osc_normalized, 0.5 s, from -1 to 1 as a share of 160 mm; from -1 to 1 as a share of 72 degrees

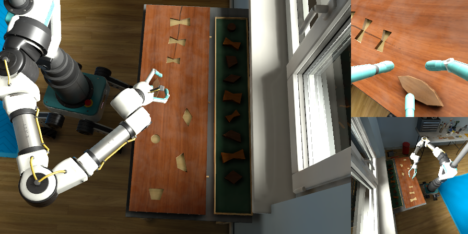R 482 -47 74, 20 61 -77, 3 -79 -62, 57, tips 0 -34 199, 30 17 199, -31 19 200. Base. Camera 660 -573 1377, -6 30 -95, 98 22 0

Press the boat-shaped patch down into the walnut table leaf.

[0.028, 0.000, -0.109, 0.000, 0.000, 0.000, 0.36, 0.000, 0.000, 0.000, 0.000, 0.000, 0.000, 0.000, 0.000, 0.000, 0.000, 0.000, 0.000]
